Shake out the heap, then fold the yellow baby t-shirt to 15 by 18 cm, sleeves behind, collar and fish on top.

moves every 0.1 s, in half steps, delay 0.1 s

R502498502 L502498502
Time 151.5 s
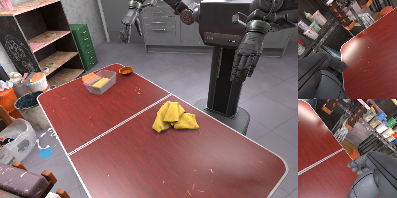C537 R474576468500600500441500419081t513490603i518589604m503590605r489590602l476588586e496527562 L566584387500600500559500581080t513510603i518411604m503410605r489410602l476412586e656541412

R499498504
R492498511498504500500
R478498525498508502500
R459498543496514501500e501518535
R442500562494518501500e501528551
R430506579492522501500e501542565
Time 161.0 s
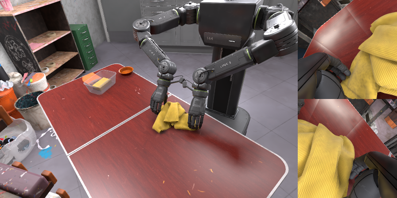C537 R500653426500600500447500415046t513510605i518568605m503569605r490569602l477571592e482582510 L533653400500600500541500591045t513490604i518432605m503432606r490431602l477429592e606569408

R502506500 L502506502
R502506502 L502506500
R500506502 L502506500
R500506502 L502506500
R500508500 Lm500500499
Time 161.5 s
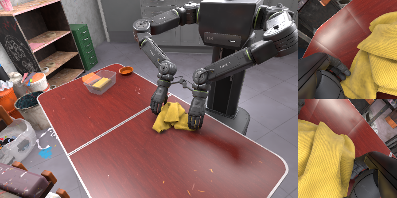C537 R500654426500600500447500415046t513510605i518568605m503569605r490569602l477571592e482582510 L533654401500600499541501591045t513490604i518432605m503432606r490431602l477429592e606570408

R502508500 Li500499500
Ri500501500 L502504500
R502506502
hold
R500504502 Lm500500501
hold
Rt500499500
Lt499501500
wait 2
Rt500505500i500495500m500495500r500495500l500496500 Lt500495500i500505500m500505500r500505500l500504500
L502506500
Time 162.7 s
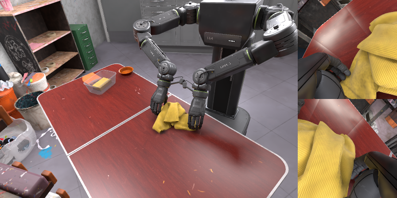C537 R500654426500600500447500415046t513510604i518568605m503569605r490569602l477571592e482583510 L533654401500600499541501591045t513490604i518432605m503432605r490431602l477429592e606570408

Ri500495500m500495500r500495500l500496500 Li500505500m500505500r500505500l500504500
Rt500505500i500495500m500495500r500495500l500496500 L502504500t500495500i500505500m500505500r500505500l500504500
R502506500m500495500r500495500l500496500 Li500505500m500505500r500505500l500504500
Rt500504500i500495500m500495500r500495500l500496500 Lt500496500i500505500m500505500r500505500l500504500
Rt500504500i500496500m500495500r500495500l500496500 Lt500496500i500505500m500505500r500505500l500504500
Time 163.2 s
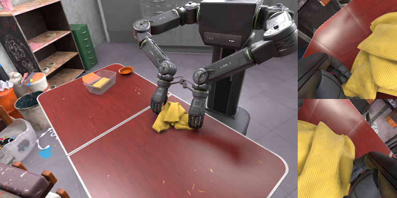C537 R500654426500600500447500415035t512514604i517562605m503560605r490561602l477564592e482583510 L533654401500600499541501591033t513485604i518439605m503440605r490439602l477436592e606570408

R500504502t501505500i500496500m500495500r500495500l500496500 Lt500496500i500505500m500505500r500505500l500505500
Ri500496500m500495500r500495500l500495500 Lt500495500i500506500m500505500r500505500l500505500
Rt501505500i500496500m500495500r500495500l500495500 L502506500t500495500i500506500m500505500r500505500l500505500
R500506500t500505500i500496500m500495500r500495500l500495500 Lt500495500i500506500m500505500r500505500l500505500
Rt500505500i500496500m500495500r500495500l500495500 Lt500495500i500506500m500505500r500505500l500505500
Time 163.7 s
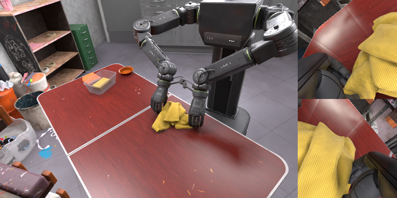C537 R500654426500600500447500415025t512518604i517556605m503553605r490554602l477557592e482583510 L533654401500600499541501591022t512481605i518446606m503447605r490447602l477443592e606570408

Rt500505500i500496500m500495500r500495500l500494500 L502504500t500495500i500506500m500505500r500505500l500506500
R502504502t500506500i500496500m500495500r500494500l500494500 Lt500494500i500506500m500505500r500505500l500506500
Rt500506500i500495500m500495500r500494500l500494500 Lt500494500i500506500m500505500r500505500l500506500
Rt501506500i500495500m500495500r500494500l500494500 Lt501494500i500507499m500505500r500505500l500506500
R500506500t501506500i500495500m500495500r500494500l500494500 Lt501494500i500507499m500505500r500506500l500506500
